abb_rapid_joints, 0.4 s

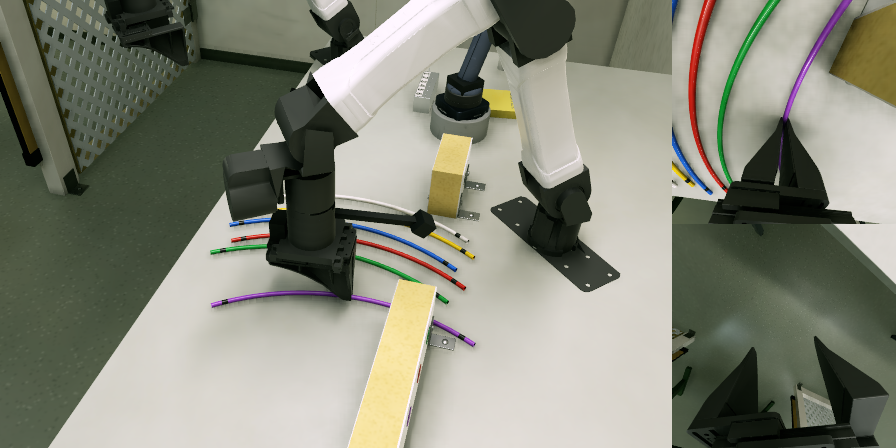R joints 0 29 70 85 90 1, 399 -296 918, -6 0 -100, 1 100 0, 75. L joints 12 22 103 55 90 -28, 372 257 812, 0 0 -100, 64 77 0, 5. Camera 661 752 1418, -37 -66 -65, -88 48 0
T_ROB_R: MoveAbsJ [0.5,28.5,70.2,84.6,89.9,1.1], vmax, fine, tool0;
T_ROB_R: g_MoveTo 75.0;
T_ROB_L: MoveAbsJ [11.7,22.1,103.4,54.7,90.1,-28.1], vmax, fine, tool0;
T_ROB_L: g_MoveTo 4.6;

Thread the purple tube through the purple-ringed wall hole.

T_ROB_R: MoveAbsJ [4.5,27.1,73.1,80.9,87.0,-3.8], vmax, fine, tool0;
T_ROB_L: MoveAbsJ [10.9,22.6,91.9,64.7,89.9,-24.1], vmax, fine, tool0;
T_ROB_L: g_MoveTo 0.0;
